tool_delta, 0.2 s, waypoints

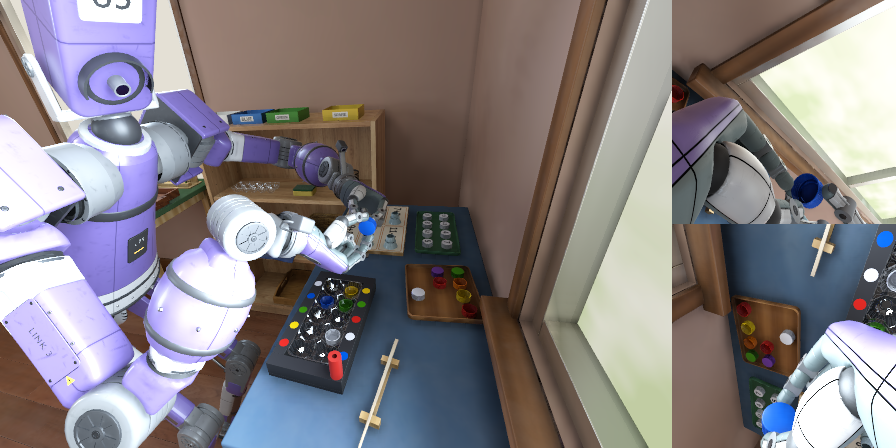R 31 252 455, 70 -9 71, 17 98 -5, 14, tips 15 27 124, 16 67 126, 7 44 66, -10 41 59. L 31 254 505, -25 0 -97, -91 -34 24, 3, tips 15 -34 124, 16 -60 126, 6 -43 75, -10 -40 66. Base. Camera 492, -4 46 89, 100 8 0

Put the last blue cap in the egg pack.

R500500500500500500486t500506499i501493499m500500500r500500500 L509500517500499500501t500501501i500500500m500500500r500500500
